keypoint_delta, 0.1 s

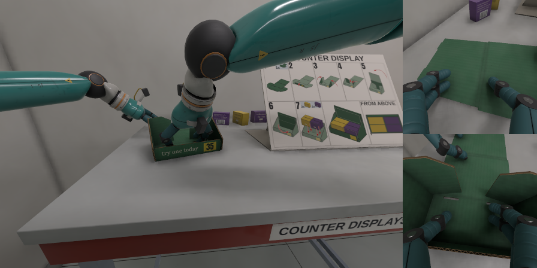R -46 137 345, -25 78 57, 86 -8 50, 64, tips 0 -41 145, 12 41 146, -12 41 146. L -154 138 504, 62 63 46, 53 10 -85, 65, tips 0 41 145, 12 -41 146, -12 -42 146. Base. Head 7 19. Camera 159, 0 32 95, 100 0 0

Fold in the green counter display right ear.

R499518503498504495510501501t500494501i500500500m500500501 L492484498502502495491505504t500505501i500499500m500498501
